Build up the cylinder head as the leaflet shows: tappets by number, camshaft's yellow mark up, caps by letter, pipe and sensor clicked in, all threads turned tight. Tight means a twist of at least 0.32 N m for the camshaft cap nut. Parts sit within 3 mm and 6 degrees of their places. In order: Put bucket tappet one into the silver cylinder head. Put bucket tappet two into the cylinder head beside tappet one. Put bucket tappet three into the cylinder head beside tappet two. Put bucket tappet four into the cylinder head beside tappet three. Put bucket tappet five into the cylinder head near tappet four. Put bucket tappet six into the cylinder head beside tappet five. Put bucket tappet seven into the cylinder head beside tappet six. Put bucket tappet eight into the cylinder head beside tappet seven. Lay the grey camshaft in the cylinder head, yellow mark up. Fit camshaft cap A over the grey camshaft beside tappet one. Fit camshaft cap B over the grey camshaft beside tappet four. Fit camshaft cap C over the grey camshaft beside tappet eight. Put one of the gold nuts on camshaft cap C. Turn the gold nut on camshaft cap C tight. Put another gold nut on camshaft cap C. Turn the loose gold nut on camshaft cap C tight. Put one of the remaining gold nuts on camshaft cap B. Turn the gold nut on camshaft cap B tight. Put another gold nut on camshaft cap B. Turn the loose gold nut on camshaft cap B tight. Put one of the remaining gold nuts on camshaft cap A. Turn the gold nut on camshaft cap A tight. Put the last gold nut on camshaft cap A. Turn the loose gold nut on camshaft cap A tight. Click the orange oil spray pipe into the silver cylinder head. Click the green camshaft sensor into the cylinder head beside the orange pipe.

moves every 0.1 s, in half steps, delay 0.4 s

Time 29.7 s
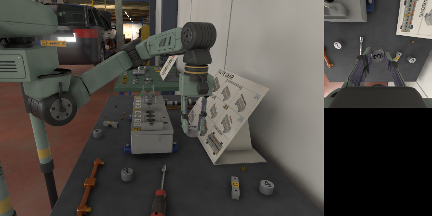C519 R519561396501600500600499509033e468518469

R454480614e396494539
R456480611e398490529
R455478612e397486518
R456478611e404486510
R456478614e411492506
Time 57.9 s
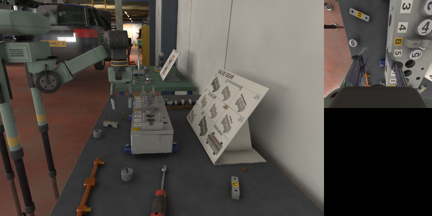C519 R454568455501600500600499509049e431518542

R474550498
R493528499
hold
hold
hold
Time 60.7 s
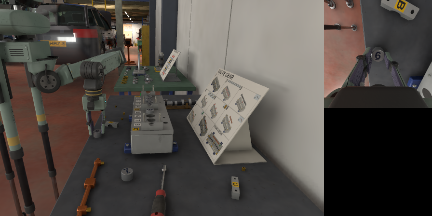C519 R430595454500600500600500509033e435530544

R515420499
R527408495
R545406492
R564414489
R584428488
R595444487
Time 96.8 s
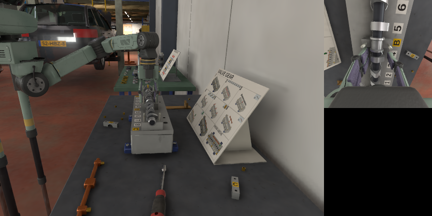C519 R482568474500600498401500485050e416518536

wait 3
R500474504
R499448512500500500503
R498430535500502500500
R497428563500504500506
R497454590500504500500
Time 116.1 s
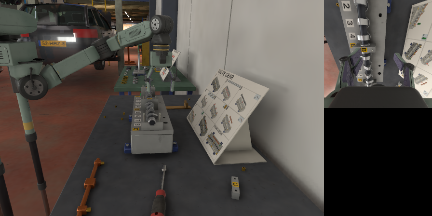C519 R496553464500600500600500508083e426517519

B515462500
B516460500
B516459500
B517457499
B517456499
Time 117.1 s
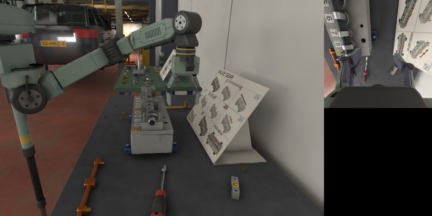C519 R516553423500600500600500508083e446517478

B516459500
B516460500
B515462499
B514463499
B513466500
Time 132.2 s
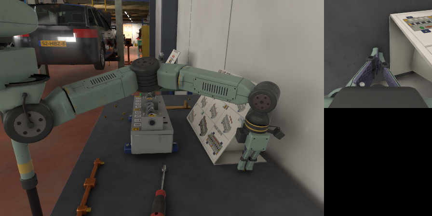C519 R565598397500598520501480598000e484532425

hold
R500502500
hold
hold
R500490500
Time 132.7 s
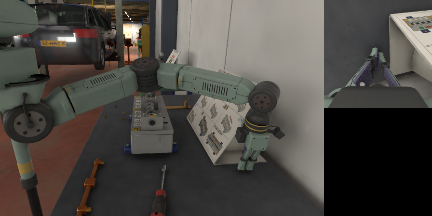C519 R565598397501598520501480598004e484532425

R500474500
R500464500
R500462500
R500472500
R500486500
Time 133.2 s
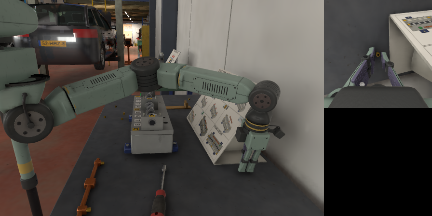C519 R565596397500598520501480598017e484531425

hold
hold
R501520502500504500500
R501536502500510500500
R501542502
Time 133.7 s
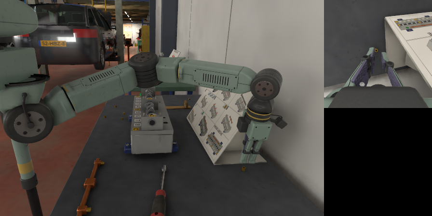C519 R565589397501598520501480598017e483528424

R499534503
R500520500
R500506500
hold
R500500500500500500483
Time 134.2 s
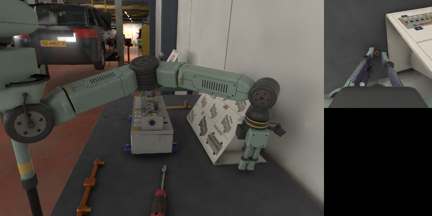C519 R565596397501598520506480598017e483530426

hold
hold
hold
hold
hold
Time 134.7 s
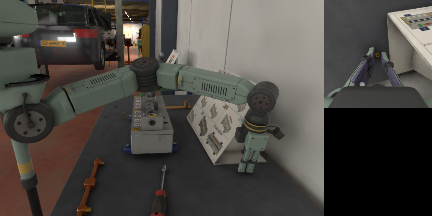C519 R565598397501598520505480598014e483532426

hold
hold
R500502500500500500517
hold
hold
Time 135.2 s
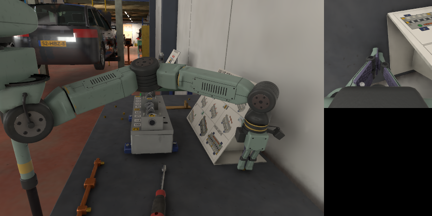C519 R565598397501598520505480598000e483532426

hold
hold
hold
R500490500
R500474500
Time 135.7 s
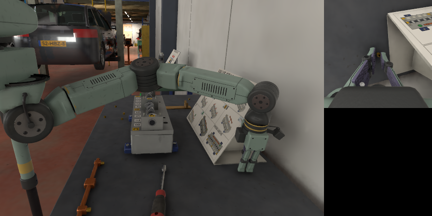C519 R565598397501598520505480598017e483532426

R500462500
R500462500
R500472500
hold
R500498500
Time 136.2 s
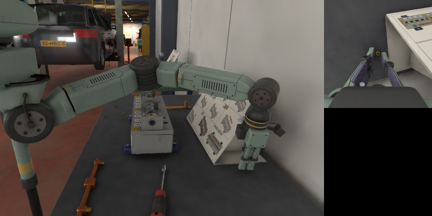C519 R565594397501598520506480598017e483530426

hold
hold
R502518504
R503534505500498500500
R500540504
R498534501
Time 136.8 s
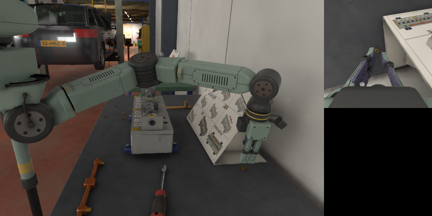C519 R565590397501598520506480598017e483528425

R500520500
hold
R500500500
R500500500500500500483
hold
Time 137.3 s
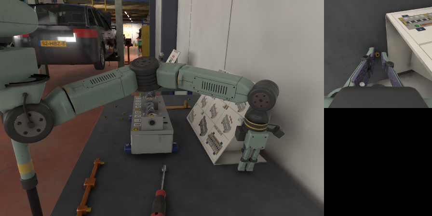C519 R565598398501598520505480598017e483531426

hold
hold
hold
hold
hold
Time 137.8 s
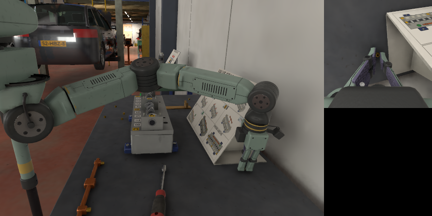C519 R565598398501598520505480598007e483532426

hold
R500502500500500500517
hold
hold
hold
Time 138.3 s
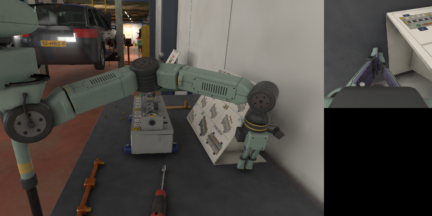C519 R565598398501598520505480598000e483532426

hold
R500500500
R500490500
R500474500
R500462500
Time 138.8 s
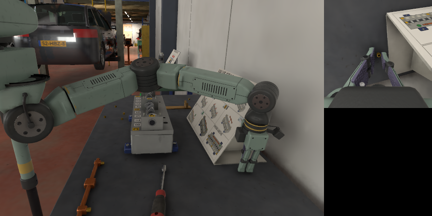C519 R565598398501598520505480598017e483532426

R500462500
R500470500
hold
hold
hold
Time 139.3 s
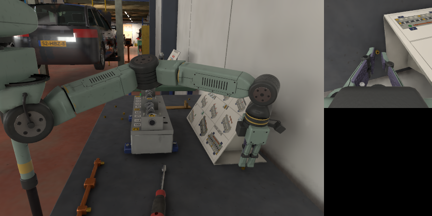C519 R565592398501598520505480598017e483530426

hold
R502518504
R503534505
R500540504
R498534501
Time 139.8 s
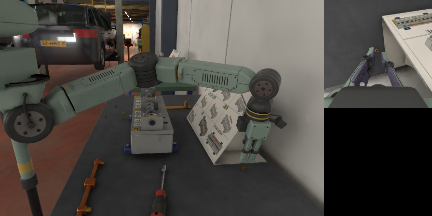C519 R565590398501598520505480598017e483528425

R500520500
hold
R500500500
R500500500500500500483
hold
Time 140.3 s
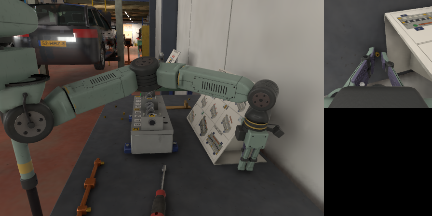C519 R565598399501598520505480598017e483531426

hold
hold
hold
hold
hold
hold
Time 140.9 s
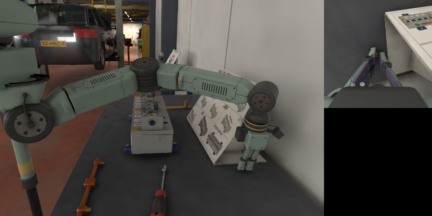C519 R565598399501598520505480598006e483532426

R500502500500500500517
hold
hold
hold
hold
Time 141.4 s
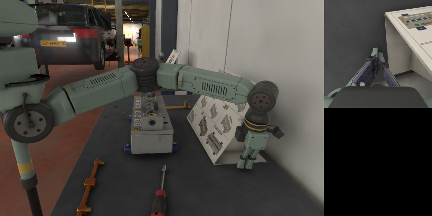C519 R565598399501598520505480598000e483532426

R500500500
R500492500
R500474500
R500462500
R500460500
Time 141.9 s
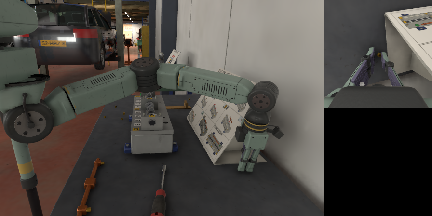C519 R565598399501598520505480598017e483532426

R500472500
hold
hold
hold
R500500500
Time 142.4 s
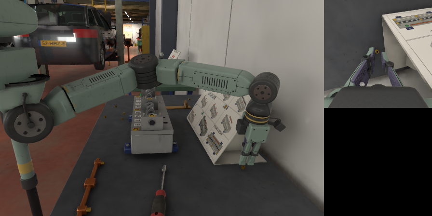C519 R565591399501598520505480598017e483529426

R500502500
R501518502500498500500
R503534505500494500500
R502538504
R499532503
R498520501
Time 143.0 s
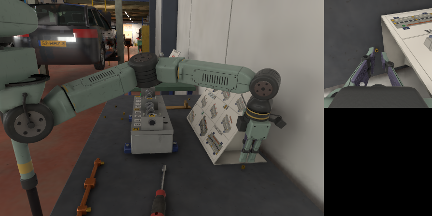C519 R565590399501598520504480598017e483528425

R500508500
hold
R500498500500500500483
hold
hold
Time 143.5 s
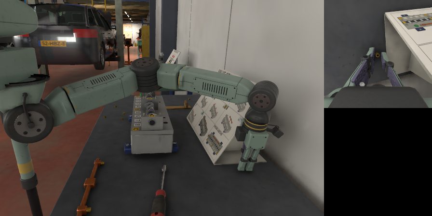C519 R565598399500598520502480598017e483532426

hold
hold
hold
hold
hold
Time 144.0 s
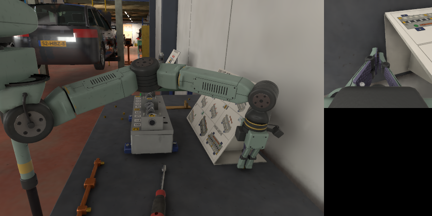C519 R565598399500598520502480598000e483532426

R500502500500500500517
hold
hold
hold
hold
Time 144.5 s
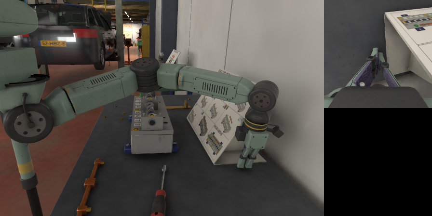C519 R565598399500598520502480598000e483532426

R500498500
R500490500
R500474500
R500462500
R500462500
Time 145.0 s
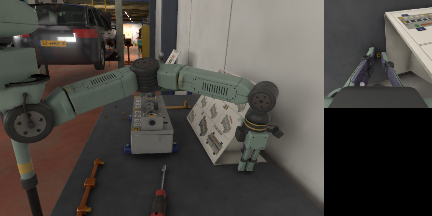C519 R565598399500598520502480598017e484532426

R500472500
hold
R500498500
hold
hold
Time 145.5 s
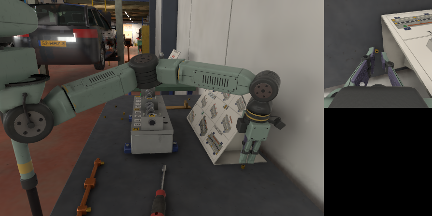C519 R565590399500598520502480598017e483529425

R490484489
R475468475
R447466455
R421474444
R403480456e462476540
R393478477e456492554
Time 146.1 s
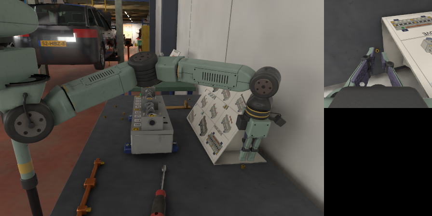C519 R564587398500598520502480598017e482527425

R387476500e443490564
R389476520
R391478530
R399484531e438512562
R426500523e460528548
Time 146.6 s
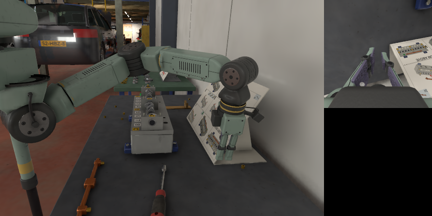C519 R540580388501598520502480598017e473520434

R460516514499502503500e478522527
R495504503499518507500
R520486494499540512500
R537488489500560513500e530502480
R545502488501574515500e534506475
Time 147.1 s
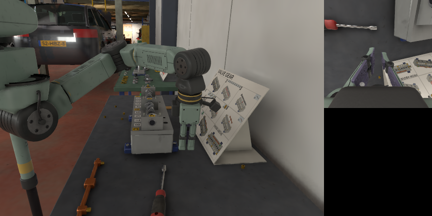C519 R515577394502598520502480598017e456519450

R547508487501580515500e539516475
R549508486499582516500
R550508487499582516500
R551508489501584515500
R551508489501584515500
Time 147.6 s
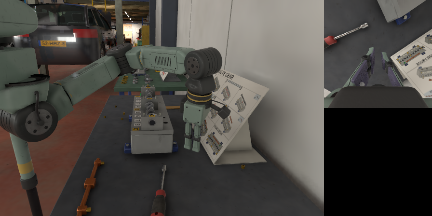C519 R522576392500598520552483584017e461522448

R549508490501584515500
R548508493499582516500
R549508495499582516500e522502473
R548508497501584515500e518488470
R547508500500582513500e519496472
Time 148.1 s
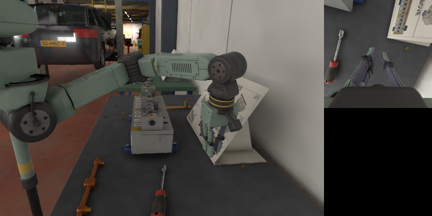C519 R536578389500598520598496522017e472528441

R547508504499582516500
R548508509499582516500
R547508521501584515500
R544508531500582513500
R544516540498582514500
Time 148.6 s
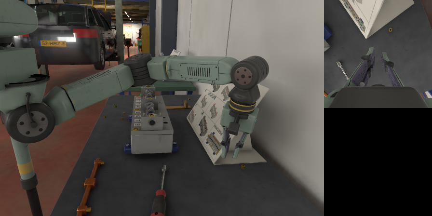C519 R550581388500598520584511447017e478529432

R540526542500576513500
R528538533501554511500
R514542518501530506500
R505528506
R503506501501504497500
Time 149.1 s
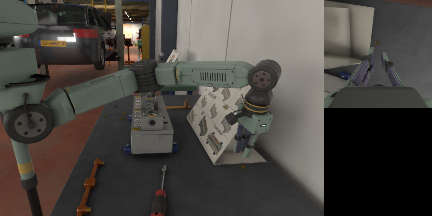C519 R562584396500598519520519404017e483533427

hold
R498500501500500500500
R500504500
R500516500
R499528498
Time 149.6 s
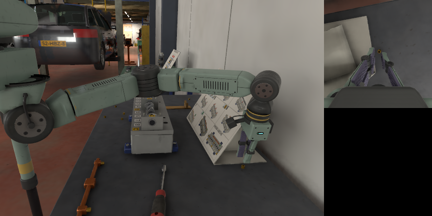C519 R565591399500598520499520402017e484537427

R500532500
R500530500500500500496
R500518500
R500508500
hold
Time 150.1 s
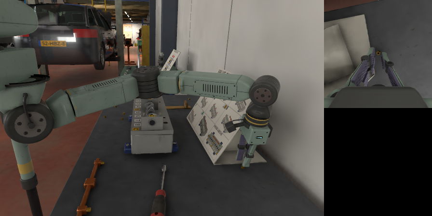C519 R565595399500598520499520402017e484539427

R500500500500500500487
hold
hold
hold
hold
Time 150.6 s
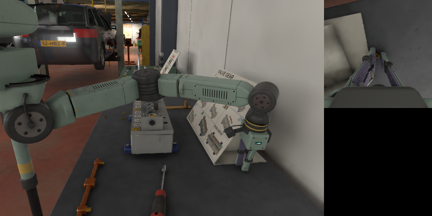C519 R565599399500598520499520402012e484541428

hold
hold
hold
R500472500
R498442501500498500500
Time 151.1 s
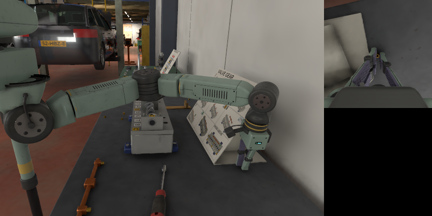C519 R565599399500598520499520402007e484541428

R496412500499494498500
R494394497499490498500
R489384497501482497500
R483384493500472496500
R471388488498456492500
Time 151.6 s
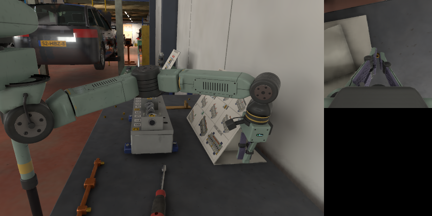C519 R565590399500598520500520402006e484537427

R460398485496438488500
R453430484498426488500
R449460484498420488500
R450486486495418487500
R448496487495416487500
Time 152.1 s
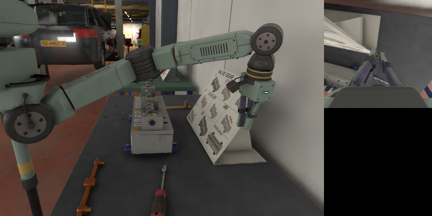C519 R560559397500598518530517406006e481522424

R449502493496416488500
R449504497494416489500
R452502503494416489500
R454502506496418488500
R452502507497418490500
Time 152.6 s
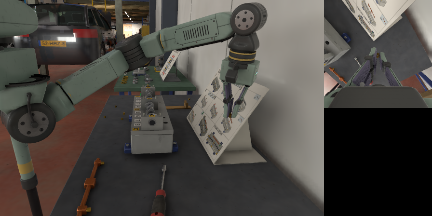C519 R546551393501599516588507454006e473514430

R451502510495414491500e467502536
R455500512495416491500e469510536
R456502514495414491500e468508533
R453500513496414493500e465506532
R454500515496416493500e458494527
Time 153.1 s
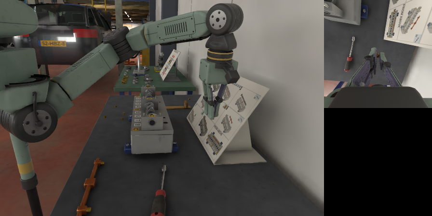C519 R532551394500599513595496531006e462509439

R455500517496416493500e460502528
R453500518496414493500e458506529
R457500520497416495500e458502527
R455500521497416495500e459506526
R454500520495416496500e453500522
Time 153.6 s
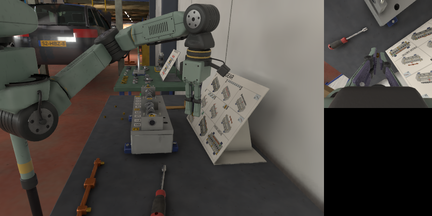C519 R519552398500600509543491590006e452510448

R457502520495416496500e456506523
R455500521496416497500e454502520
R455500521496414497500e451504519
R455500521496416497500e453508518
R455502521497416499500e459520521
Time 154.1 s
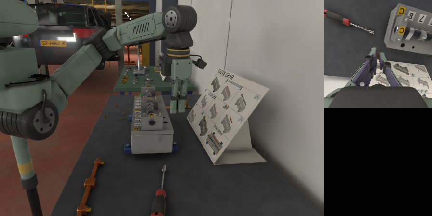C519 R507552404501600506464495593006e439511455

R457500520497416499500e460518519
R457500520497414499500e455514517
R457500520497418499500e453510513
R457504520496420500500e447506510
R464516517496432500500e453510509
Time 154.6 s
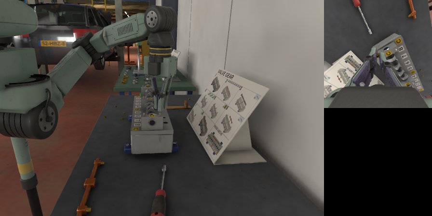C519 R494552410500600503408499538006e426514461

R474524511498450501500e465510507
R488518506501474502500
R496506502
R500500500500500500500
hold
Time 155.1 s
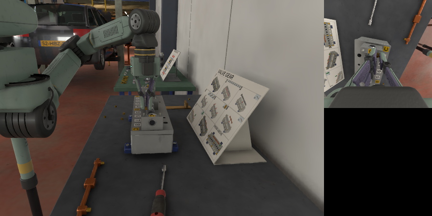C519 R483554415501600500405500469006e412517465

R500502500
R500506500
R500512500
R500514500
R500514500
